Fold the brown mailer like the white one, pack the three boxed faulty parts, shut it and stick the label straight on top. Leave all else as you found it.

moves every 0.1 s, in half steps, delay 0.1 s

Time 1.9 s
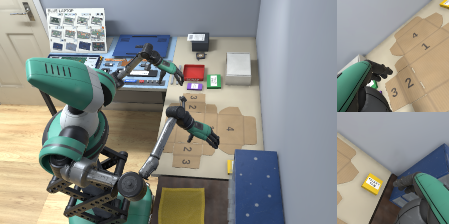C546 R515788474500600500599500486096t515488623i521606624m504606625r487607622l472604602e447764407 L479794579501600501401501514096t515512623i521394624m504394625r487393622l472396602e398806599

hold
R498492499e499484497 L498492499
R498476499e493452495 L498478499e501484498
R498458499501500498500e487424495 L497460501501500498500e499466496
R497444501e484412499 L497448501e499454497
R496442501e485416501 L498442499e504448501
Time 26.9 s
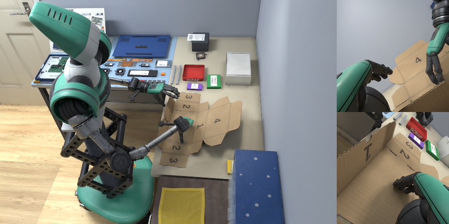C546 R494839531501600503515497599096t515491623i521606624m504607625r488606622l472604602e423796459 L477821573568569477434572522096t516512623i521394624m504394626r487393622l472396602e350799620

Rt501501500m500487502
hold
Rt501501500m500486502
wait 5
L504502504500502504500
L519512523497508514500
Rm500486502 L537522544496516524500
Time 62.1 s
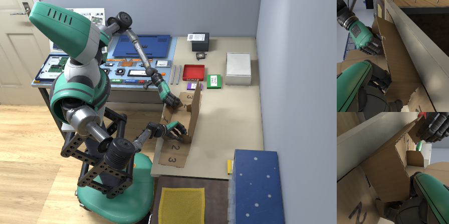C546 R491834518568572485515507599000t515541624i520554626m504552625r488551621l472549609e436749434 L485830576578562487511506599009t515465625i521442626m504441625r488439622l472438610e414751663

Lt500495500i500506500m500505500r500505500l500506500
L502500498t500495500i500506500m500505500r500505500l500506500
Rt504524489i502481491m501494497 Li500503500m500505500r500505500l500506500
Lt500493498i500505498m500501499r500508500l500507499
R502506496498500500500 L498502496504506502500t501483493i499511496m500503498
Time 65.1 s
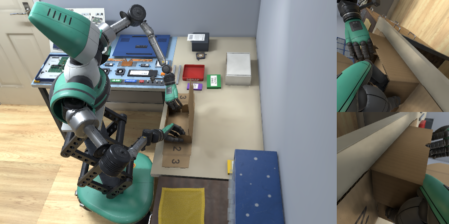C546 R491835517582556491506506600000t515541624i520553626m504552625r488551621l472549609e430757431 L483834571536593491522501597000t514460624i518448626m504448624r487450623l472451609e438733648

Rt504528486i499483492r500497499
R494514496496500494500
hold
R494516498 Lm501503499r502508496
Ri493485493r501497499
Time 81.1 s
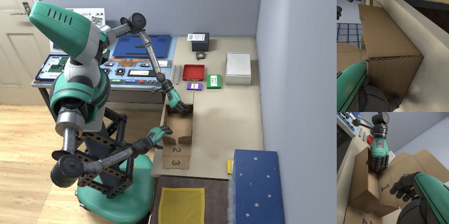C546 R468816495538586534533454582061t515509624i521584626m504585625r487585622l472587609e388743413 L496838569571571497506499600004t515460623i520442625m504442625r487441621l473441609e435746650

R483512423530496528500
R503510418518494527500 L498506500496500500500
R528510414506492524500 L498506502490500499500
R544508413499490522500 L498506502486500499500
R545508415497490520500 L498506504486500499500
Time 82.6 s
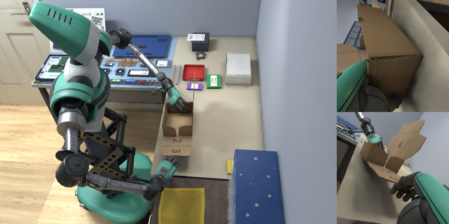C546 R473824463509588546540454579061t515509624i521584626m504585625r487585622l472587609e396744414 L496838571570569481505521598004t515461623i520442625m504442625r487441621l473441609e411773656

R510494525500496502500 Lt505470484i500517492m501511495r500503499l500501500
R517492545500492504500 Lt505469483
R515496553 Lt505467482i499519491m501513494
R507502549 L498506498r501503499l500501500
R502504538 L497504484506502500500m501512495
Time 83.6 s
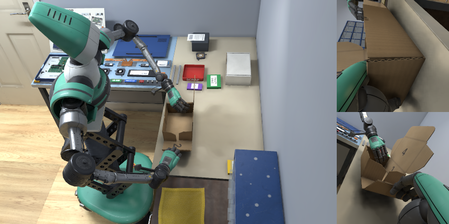C546 R476824479506588547538454580060t515509624i521585625m505583626r487585622l472587609e403745415 L496837569570571489505511599004t514462623i521445624m504443625r488442621l473441609e428754654

R506508538504498492500m500502500 L497504490526502498500
R505508546509494489500m499502500 L498504494528502496500
R507502547515486483500m499501500 L498504500518500497500
R508498537517484483500
Rm500499500
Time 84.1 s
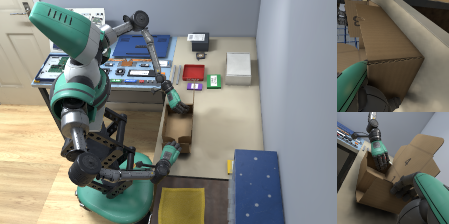C546 R477825488511583555527444579061t515509624i521585625m504585626r487585622l472587609e409748417 L496838569571571500505495600004t515461623i520443624m503443625r488442621l473443609e441739645

Ri501501501
R500500502500500500500 L498504500
hold
R498506504506498496500t500504500i500497500m500496500r500496500l500496500
R496514506519496491500
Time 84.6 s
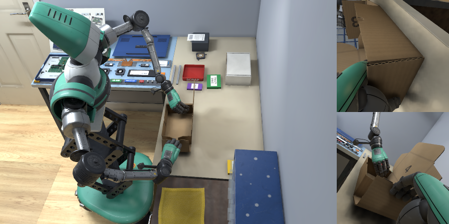C546 R478824490513580559523440577059t515510624i521584626m504584626r487584622l472586610e410749418 L496838569571570500505495600004t515461623i520443624m503443625r488442621l473443609e441739645

R497522512529494486500i500497500
R501524522531492486500t501507500i500498500m500498500
R506520532527494488500t501515498i500494499m500496499
R510514539521496489500t500499500i501500500m500500499
R512508539515496491500t499495500i501502500m500501500
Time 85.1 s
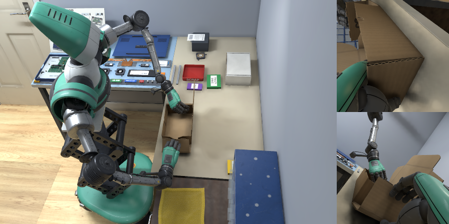C546 R479829498517561578511421560044t515519624i521576625m504579625r487581622l472583609e418759423 L496838569571570500505495600004t515461623i520443624m503443625r488442621l473443609e441739645

R510504533510498495500i500505500e525516520 Lt507465481i500516493m501511495
R506496526t500497500i500505500
R504486526502500498500
R504476536498498500500
R505468550494498502500t501503501
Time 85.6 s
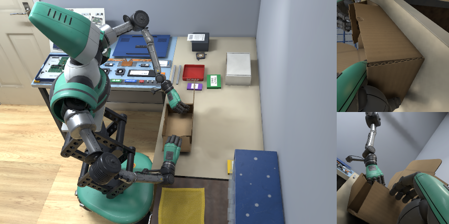C546 R480825504517559579509420559059t514508624i521582625m504581625r487581622l472583609e420759425 L496838570571570500505494600004t515462623i520444624m503443625r488443621l473443608e441739645

R506470565486500501500t501505501
R504482564478502499500t501503501m500501500r500501500l500502500
R503490552470504494500t501501500i500501500m500503500r500503500l500503500
R503496544466506492500t500499500i500502500r500504500l500503500 Lt507464480r499501500
R506500536465508490500l500502500
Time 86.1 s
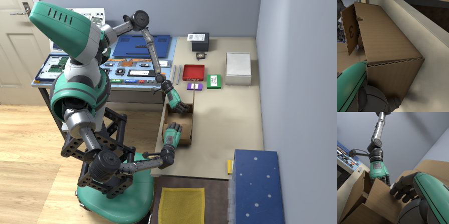C546 R481822518522575562509435576060t515509625i521584625m504584625r487584622l472586609e421754424 L496838570571570500505495600004t515462623i520444624m503443625r487442621l473443608e441739645

R507504522463508488500m500501500
R507508512463508486500
R509510509465508486500
R509512509465508486500
R509512509465508486500
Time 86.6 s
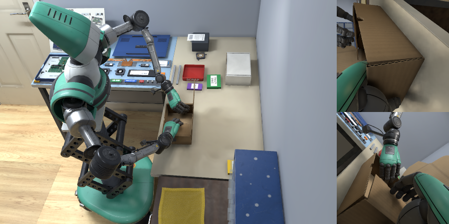C546 R484825520536587533509462592061t515509625i521585625m504584625r487585622l472587609e424748425 L496838569571570500505495600004t515462623i520444624m503443625r487442621l473443608e441739645

R509512509465508486500
R509512509463508486500
R512518501463508486500t500504500i500495500m500495500r500495500l500496500
R515530485465506486500
R518540473467502484500t500504500m500495500r500495500l500496500
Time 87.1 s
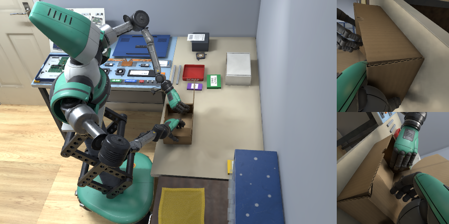C546 R487830520547588505512488599056t515511625i521584625m504581625r487582622l472583610e434739432 L496838569571570500505495600004t515462623i520443624m503443625r487442621l473443608e441739645

R520542469465502484500t500504500i499500500m500495500r500495500l500496500e526502526
R518534475471502488500t500504500i500501500m500495500r500495500l500496500e521508521
R509520487482500495500t500504500i500501500m500499500r500495500l500496500
R504508494492500497500t500504500r500495500l500496500
R500502498496500500500t500504500r500495500l500496500e502502502
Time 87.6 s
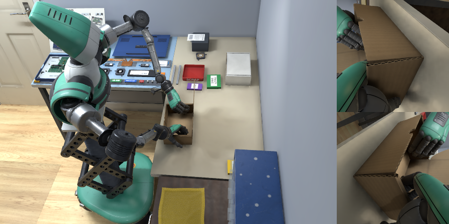C546 R490836514555583488512507599049t515517625i521584625m504579626r487574622l472577609e439739436 L496838569571570500505495600003t515461623i520443624m503443625r487442621l473443608e441739645

R500502500496500502500t500504500r500495500l500496500e502504502
R500504500496500502500t500504500m500499500r500499500l500496500e502504502
Rt500505500l500496500e502504502
R500502500496500500500t500505500r500501500l500495500 Li501515494m502512494r501502500
R500502500502500500500t500505500l500495500e492516494
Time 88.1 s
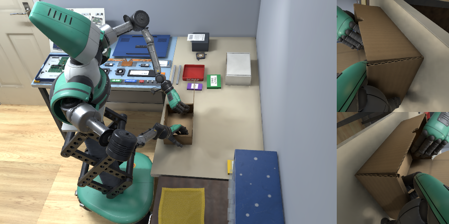C546 R490837514555582485512510599043t515524625i521584625m504579626r487573622l472571609e439740437 L496838569571570500505495600004t515461623i521443624m504443625r487442621l473443608e441739645

R500500500512500499500t500505500l500495500e470536472
R500502494522500497500t500505500l500494500 Li498515494r500503499
R500500494526500498500t500505500l501494500
R500500494528500498500t500505500l501494500
R500498494528502496500t500504500l501499500
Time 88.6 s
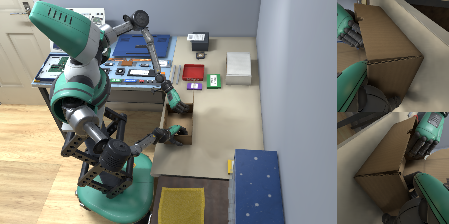C546 R490837515556583500511492599037t515530625i521584625m504579626r487574622l472565610e430750429 L496837569571570500505495600004t516461623i521443625m505443626r487443622l473443608e441739645

R501500492528502496500t500504500
R503500492528502496500t500504500
R503500492528500496500t500504500l500497499
R501500490528500496500t501512496i500493500m500496499r500501499l500509499
Rt503526489i499485499m500492498
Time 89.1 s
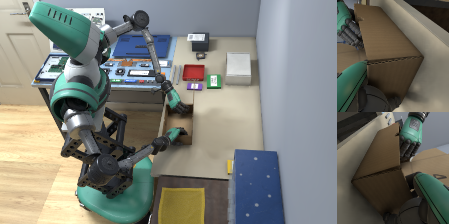C546 R490837514558579520510469594032t515533625i521583625m504578625r487575622l473571610e415765424 L496837569571570500505495600004t515461623i521442625m505443626r487442622l473443608e441739645

R502496496498502500500t505537480i499479497m501489497r501498499
R504492506480502501500t505530484r501493499l499498500
R503492510470500504500t505530485i500484497m500487497r501492499l499498500
R501496510468500506500r500492499l500498500
R499496508466500506500t504531484l500498500
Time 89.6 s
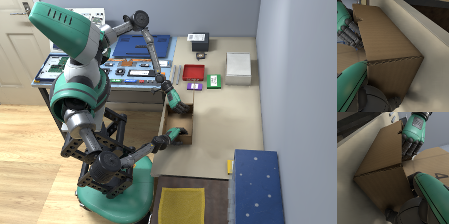C546 R491836514557582507511484598019t516539623i521573625m504573624r488572621l473575609e425754426 L496837569571570500505495600003t516461623i521442625m505443626r487443622l473443608e441739645

R500498504466502504500t503533482i500487497m501492498r500495499
R500498500476502502500t502535481i500485496m501491498l500498500
hold
Rm500490498r500497500l500498500
R500502500498500502500
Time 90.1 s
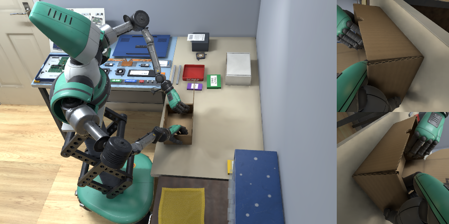C546 R490836514556583494512499599019t518539624i520574624m504572624r487569621l473573609e433745431 L496837569571570500505495600004t516461623i521442625m505443626r487443622l473443608e441739645

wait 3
Rt500534482i500483497r500498500
Lr501504498
hold
hold
R500502500t499526487i500487497m501492498r500499500
R500504500t499509497i500496500m500497500
R500506502494502502500t500499500i500501500m500501500r500501500l500501500
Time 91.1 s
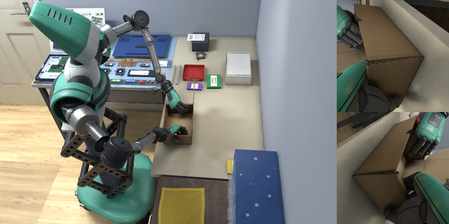C546 R490836514556583494511499599019t517539624i520574625m504572625r487569622l473572609e434745432 L496837569571570500505495600004t516461623i521443625m505443626r488443621l473443608e441739645

R500506502488502501500t498504498i501499500m501500500r501499500l500499500
R500506502486500503500t500520492i501490499m501495499r501498500
R500506500486500503500t503533483i500482496m501491498r501496499e521486519
R500504500492500501500t504537480i500479495m500489497r500495499
R498506498500500500500e492514494
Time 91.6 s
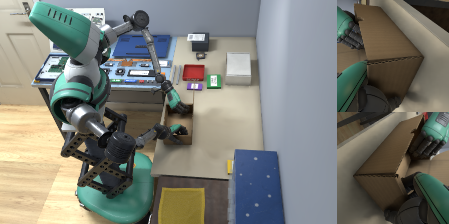C546 R490836514555582487512508599018t516539624i520574625m504572624r488568621l473571609e438742435 L496837569571570500505495600004t515461623i521443625m505443626r488443621l473443608e441739645

R500504498510500501500t504535480e477526481
R498504498518500499500r500498500e468534474
R498502502524500498500i500485496
R498500504528500498500t505529483i500489497
R500496506528500496500t505527485i500491498m501495499r501493498l500499500
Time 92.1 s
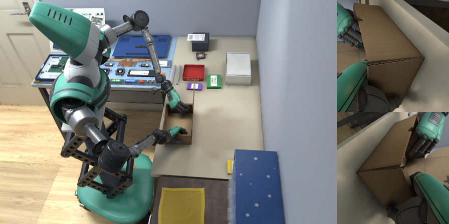C546 R490837513556583501513490599004t515546621i521565623m504567623r487568622l473571609e429750428 L496838570571570500505494600004t515461623i521443625m505443625r488443621l473443608e441739645

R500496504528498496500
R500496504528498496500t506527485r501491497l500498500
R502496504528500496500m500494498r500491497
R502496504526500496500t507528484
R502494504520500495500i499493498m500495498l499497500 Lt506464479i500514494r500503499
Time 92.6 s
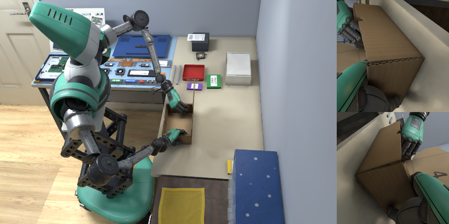C546 R490837513557580518511471595005t514545622i521563624m504566624r488569622l473574609e416763424 L496838570571570500505495600004t515461623i521443625m505443625r488443621l473443608e441739645

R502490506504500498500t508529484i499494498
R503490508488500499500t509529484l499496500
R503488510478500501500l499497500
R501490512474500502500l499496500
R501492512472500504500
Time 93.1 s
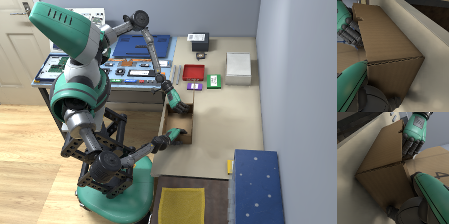C546 R490836513557582506512484598005t516546622i520564624m504566624r487568622l473573610e425753426 L496838570571570500505495600004t516461623i522443625m505443625r487443621l473443608e441739645

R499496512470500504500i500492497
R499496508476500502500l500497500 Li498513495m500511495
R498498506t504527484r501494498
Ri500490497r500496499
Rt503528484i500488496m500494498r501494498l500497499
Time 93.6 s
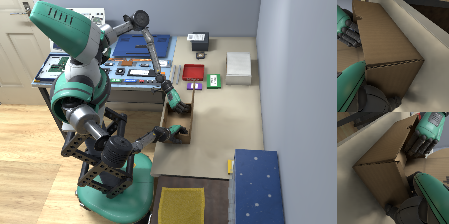C546 R490836513556583492512501599004t520546622i520565624m504566624r488565621l472568610e434744432 L496838570571570500505494600004t516462623i522443625m505443625r487443621l473443608e441739645

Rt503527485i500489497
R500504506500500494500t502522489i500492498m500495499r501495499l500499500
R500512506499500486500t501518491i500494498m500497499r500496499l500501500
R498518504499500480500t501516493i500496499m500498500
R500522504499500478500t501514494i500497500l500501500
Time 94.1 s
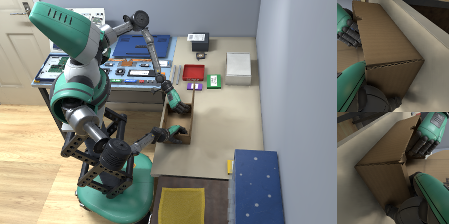C546 R490837513564577492512500599005t518546622i521565624m504566624r487565621l472567609e431749430 L496838570571570500505494600004t516462623i522443625m505443625r487443621l473443608e441740645

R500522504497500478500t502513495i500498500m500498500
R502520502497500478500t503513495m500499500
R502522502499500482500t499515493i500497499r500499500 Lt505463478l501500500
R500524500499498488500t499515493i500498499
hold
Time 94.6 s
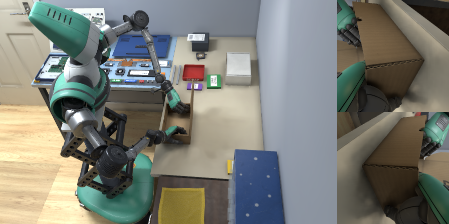C546 R491837514571570491513500599006t518544623i521564624m504565624r487565621l472568609e428756429 L496838570571570501505494600004t516462623i522443625m505443625r487443621l474443608e441739645

hold
Rt499515494
Ri500499500
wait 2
R500516500499498492500t500510496
R500510500498498494500t500502499i500499500r500499500
R500504500498498496500t500499500i500501500m500501500r500501500l500501500
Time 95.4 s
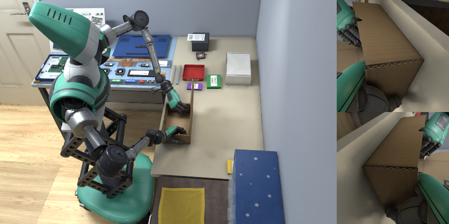C546 R490837514569571491514500599006t517544623i521565624m504565624r487565621l472568609e428755429 L496838570571570501505494600004t516462623i522443625m505443625r487443621l474443608e441739645

R496494500498498498500t500499500i500502500m500502500r500502500l500502500
R478464501500500500500t500499500i500503500m500503500r500503500l500503500
R462432506502504502500t500498500i500503500m500503500r500503500l500503500
R457426507511514519500t499490500i500508501m500507501r500507500l500507500
R464438506518526537500t499476500i500514501m500513501r500512500l500510500e495448490
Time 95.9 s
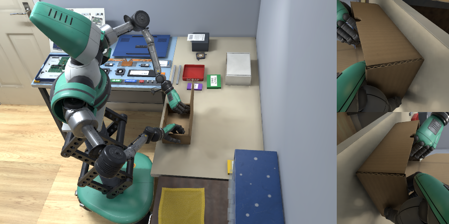C546 R485828514567574490515499599014t517539624i521568624m504568624r487568621l473571609e425748425 L496838569571571500506495600004t516461623i522443625m505443626r487443621l474443608e441740645

R472448504521534547500t498473499i500515501m500512500r500512500e502446496
R476454504519532545500t499483500i500509500m500507500r500506500l500506500e500452496
R484470503512520531500t499494500i500502500m500501500r500501500l500501500e490488493
R492488501505508512500t500501501i500498501m500498501e483520489
Ri500497500m500497500e481538491
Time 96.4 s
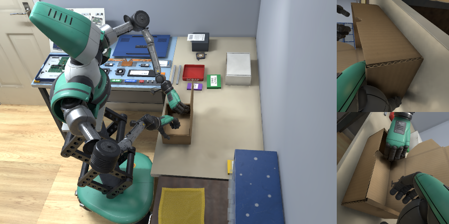C546 R478818515537592491538494592052t515515624i521582625m504580625r487579621l473581609e424742424 L496838569571571500505495600004t516461623i522442625m505443626r487443621l474443608e441739645

Ri500496500m500498500e482538493
R502500498e480536493
Re482536497
Re482536497 Lt504463478i498515494r501504498l499500500
R500500500e482536499
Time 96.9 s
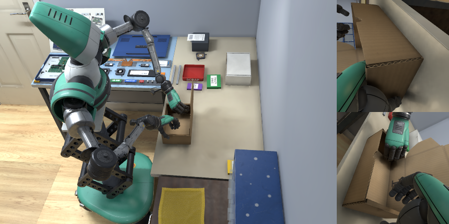C546 R478818515537592491539493592047t515516625i521578625m504578625r487579621l473580609e419752422 L496838569571571500505495600004t516461623i522442625m505443626r487443621l474443608e441739645

Re482536499
Re482534501
Re482534501
R499498508500502502500t500496500i500504500m500504500r500504501l500504500e492534507
R496492528501508510500t500495500e517534521
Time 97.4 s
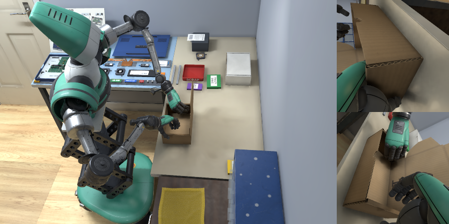C546 R478818516536593491539494592048t515516625i521578625m504578625r487579621l473581609e415760423 L496838569571571500505495600004t516461623i520442625m505443626r488443621l473443608e441739645

R499486554501514516500i500504500m500504500l500504500
R503492578497516514500r500501500
R509506587494510508500
R516532571496498506500 Lm500512494r500503499
R525560548499486508500
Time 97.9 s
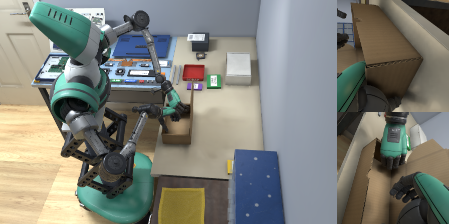C546 R478818532526595486548500588056t515511625i521582625m504582625r487582622l473585609e429771437 L496838569571571500505495600004t516461623i520442625m505443626r488443621l473443608e441739645

R532584530503476508500
R533590522505474510500
R523578513507484512500
R516556505509492517500e513502517
R510536499512496531500
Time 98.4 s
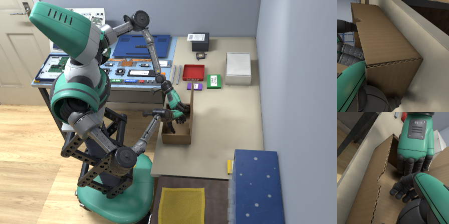C546 R485838539518598493533501594056t515511625i521582625m504582625r487582622l473585609e433775445 L496838569570571500505495600004t516461623i520442625m504443626r487443621l473443608e441739645

R510524495512498537500 Lt502475488i500510497m500508497r501502499
R506522494506500526500 L500498500t500494498i500502499m500502499r500501500e491508509
Ri500503501 L500496500t500501500i500499500m500499500r500499500l500499500e491508509
Rt499501500i500504501 L500494502t500501500i500498500m500499500l500498500e491506509
Ri500505501 L496484502t500501500i500498500m500498500r500498500l500497500e487498515
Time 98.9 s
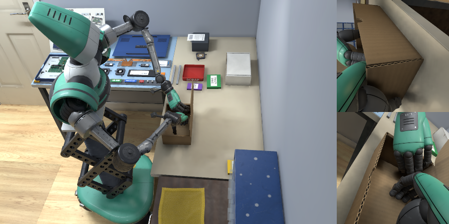C546 R486839539500600501531499595055t516510624i521579625m504581624r487582622l473585609e436774447 L495838569571571501505494600007t515463624i520441625m504441626r488441621l473442609e441740645

Rt499502500i500506501m499502501 L480454501500500500500t500501500i500498500m500498500r500497500l500497500e474476528
L466430502498496506500t500507500i500494500m500493499r500493500l500492500e464458536
Ri500507501 L466430506492486524500t500515500i500488500m500489499r500490500l499487501e468446526
Rt499502500i500508501m500502501 L473446510485476539500t500520500i500484500m500486499r500484500l500485501e479440513
Rt499503500e500502504 L483458509485474543500t500515501i501487500m500488500r500489500l500486500e484448505
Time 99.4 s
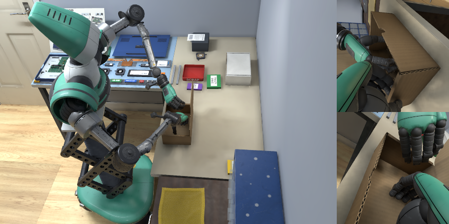C546 R486839539500600502532498595055t515511624i521579625m504582625r487582622l473585609e436774446 L487824570560580502497500600032t515476624i520429625m504430625r487430621l472428609e434730651

Ri501509500m500502501 L487464509488478537500i501493500r500492500e482466507
L487472509488480533500e481480509
L493478512486480531500r500498500e481486511
Ri500508500 L501480514486480529500e481490513
L503484516486482527500e483496511
